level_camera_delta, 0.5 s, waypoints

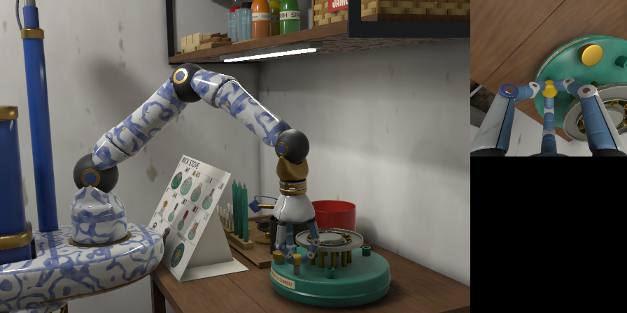R 123 395 1145, 2 100 5, 74 -5 67, 17, tips 0 -14 145, 14 10 146, -16 10 145. Base. Camera 500, 0 14 99, 100 3 0

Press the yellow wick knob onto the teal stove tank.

R500522501500500500525t500537469i456473450m544474451 B500500500
